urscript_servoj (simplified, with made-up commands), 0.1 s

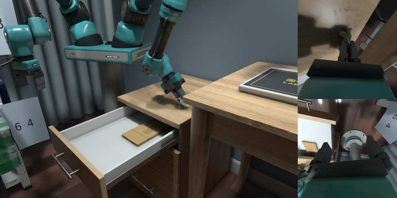R joints -24 60 107 -42 28 64, 586 20 751, 0 0 -100, 0 -100 0, 94. L joints 44 53 131 42 -61 92, 255 556 645, 4 61 -79, 4 79 62, 7. Camera 1087 784 1011, -83 -39 -40, -42 91 -3
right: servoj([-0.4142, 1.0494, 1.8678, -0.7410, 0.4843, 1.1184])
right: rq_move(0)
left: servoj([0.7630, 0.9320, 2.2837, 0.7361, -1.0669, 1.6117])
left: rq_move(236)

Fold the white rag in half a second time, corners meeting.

left: servoj([0.7293, 0.9827, 2.3058, 0.7413, -1.1170, 1.6679])
left: rq_move(240)
